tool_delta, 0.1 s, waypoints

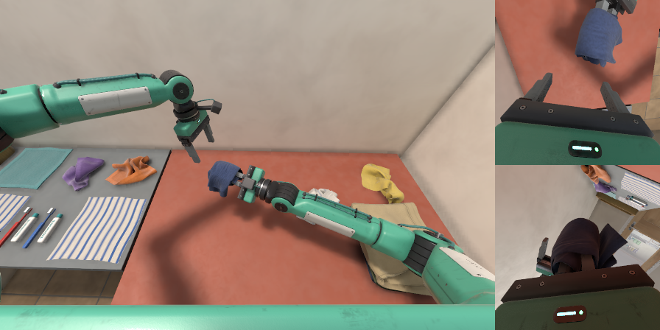R -73 514 417, -90 -1 43, -36 57 -74, 13. L -143 449 472, 19 98 -6, -33 1 -94, 90. Base. Head 0 48. Camera 1571, 0 75 67, 100 0 0

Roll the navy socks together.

R500499500500500513501 L500500501499500500500 B501499500 E496500
